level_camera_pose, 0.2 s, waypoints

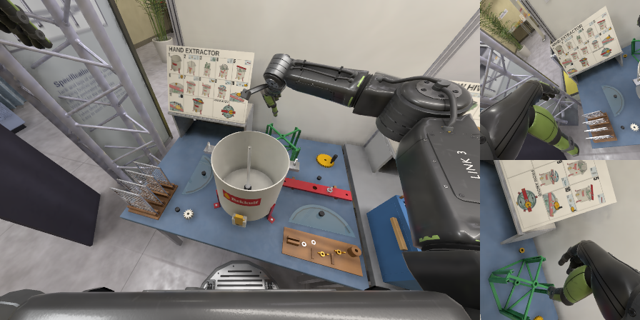R 129 363 569, 35 93 10, -28 0 96, 29, tips 15 16 124, 15 77 125, 7 43 74, -10 40 66, -22 39 59. L -361 85 294, 0 100 -1, 0 -1 -100, 96, tips 15 12 123, 21 -106 124, 4 -106 125, -13 -107 122, -28 -104 102. Base. Camera 1396, 0 77 64, 100 0 0
R532591392535593510472500596029t500500500i500500500m500500500r500500500l500500500 L410521323500600499500499400096t500500500i500500500m500500500r500500500l500500500 B500500500

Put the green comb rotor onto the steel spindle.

R542604397516599501493500600029m500501500r500500499 L410521323500600500500500400096
